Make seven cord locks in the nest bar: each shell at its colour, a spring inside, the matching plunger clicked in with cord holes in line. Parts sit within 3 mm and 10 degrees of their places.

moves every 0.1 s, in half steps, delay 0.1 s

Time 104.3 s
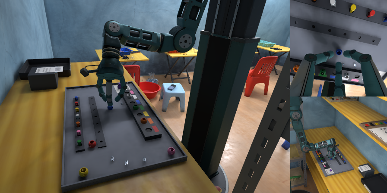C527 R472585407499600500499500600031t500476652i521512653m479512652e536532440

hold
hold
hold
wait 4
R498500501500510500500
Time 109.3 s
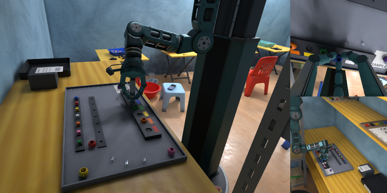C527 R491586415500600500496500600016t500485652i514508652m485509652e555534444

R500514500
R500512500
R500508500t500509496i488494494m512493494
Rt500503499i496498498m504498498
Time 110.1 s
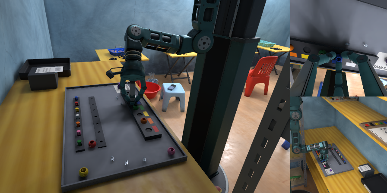C527 R491588415500600500496500600020t500482652i515509653m483510652e555534444

hold
Rt500498500i502501500
Ri502501500m501500500
Rm501500500
Rt500499500
hold
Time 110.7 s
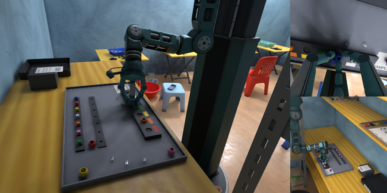C527 R491588415500600500496500600025t500479652i518510653m482510652e555534444

Rm499500500
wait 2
R500494500t500497500i503501500m498501500
R499486498m498501500
R504478492500496500500m498501500
R509476482500490500500
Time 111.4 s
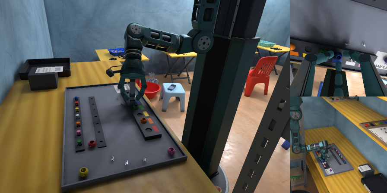C527 R492585415500600500494500600030t500476652i520512653m480511652e555534444

R520484459500476500500
R531494435500464500500
R542500412500454500500
R548500399500446500500
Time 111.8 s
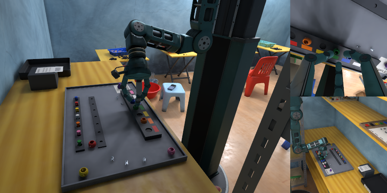C527 R498583402500600500470499596031t500476652i521512653m480512652e553534444

R553500394500440500500
R554500391497440499500
R552500392497440499500
R552500392499440498500
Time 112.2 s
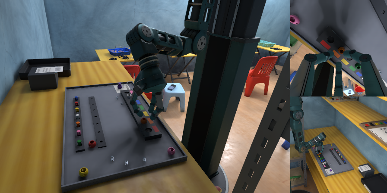C527 R509583379499600500432499573031t500476652i521512653m480512652e545533437

R551500394499442498500
R550500397499444498500
R542504412499452498500
R532508432497464499500
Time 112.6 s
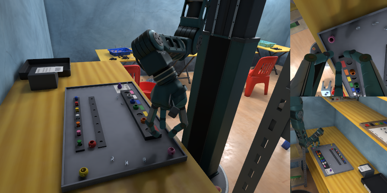C527 R520584357499600501409499540031t500476652i521512653m480512652e538529420

R519508458497478499500
R510506480497488499500
hold
R500500500
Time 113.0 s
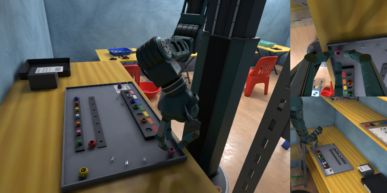C527 R523585351500600500405500530031t500476652i521512653m480512652e537527415

hold
hold
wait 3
R499506498
R501512497
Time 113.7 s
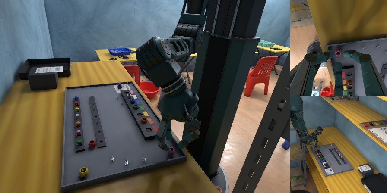C527 R523585351500600499405500530031t500476652i521512653m480512652e537527415

R501520497
R501526497t500503500i497498500m502499500
R501522497t500505500i495497500m504498500
R500516500t500505500
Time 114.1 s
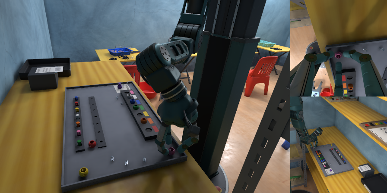C527 R523590351500600500405500530029t500478652i520511653m480511652e537527415

Rt500505500i495497500m504498500
Rt500505500i495497500m504498500
Rt500505500i495497500m504498500
Rt500501499i498499499m501499499
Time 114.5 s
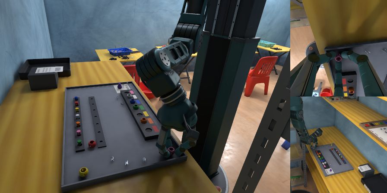C527 R523591351500600500405500530019t500483653i515509653m484509653e537527415

Rt500505497i492495495m507496496
Rt500510494i486492491m513492492
Rt500514493i483490489m517490490
R500498500t500513494i484491491m516491491
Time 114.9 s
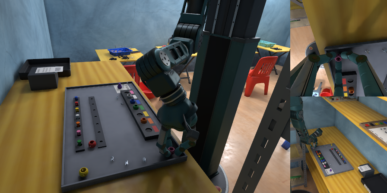C527 R523591351500600500405500530016t500484652i513508652m485509652e537527415

R500492500
R500482500
R497474505500502500500
R492470515502508499500
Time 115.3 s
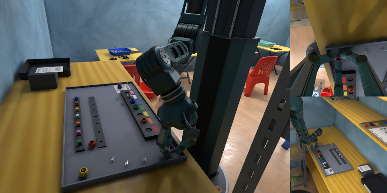C527 R523589351500600499405500530015t500484652i513508652m485509652e537527415

R487470530502514499500
R475478553500524500500
R466486575500532500500
R459494592500540500500
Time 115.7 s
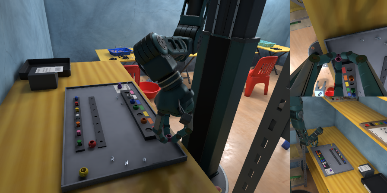C527 R519583359500600500410500543015t500484652i513508652m485509652e539531425

R454498602500546500500
R453500606500550500500
R452502607503550501500
R452502607503550501500
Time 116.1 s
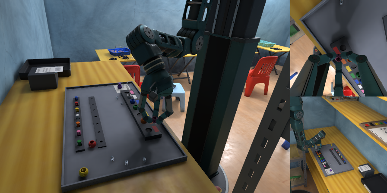C527 R509583381501600499430501571015t500484652i513508652m485509652e546533439

R450502608503550501500
R450500608503548501500
R450500608503548501500
R452502607501550502500
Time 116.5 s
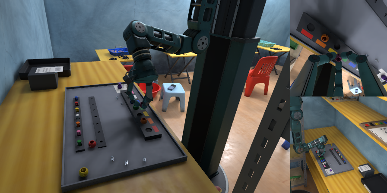C527 R498582404500600499460501592015t500484652i513508652m485509652e553534444

R450502608501550502500
R452502601503546501500
R457502592504542499500
R464508573502532499500
